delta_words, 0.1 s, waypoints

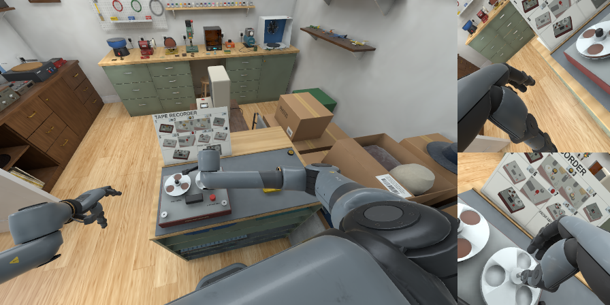R -112 596 415, 0 100 0, -29 0 96, 29, tips 17 24 124, 26 70 125, 6 69 125, -13 40 67. L -444 565 221, 0 100 0, 14 0 -99, 96, tips 17 13 122, 29 -106 123, 6 -107 125, -18 -107 121. Base. Head -19 49. Camera 754, 0 75 66, 100 0 0

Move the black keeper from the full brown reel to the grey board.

R left 97 down 1 near 24 ccw 1 tipright 1 open 1t500500500i500501500m500500500r500500500 L near 1t500500500m500500500r500500500 B500500500 E502501
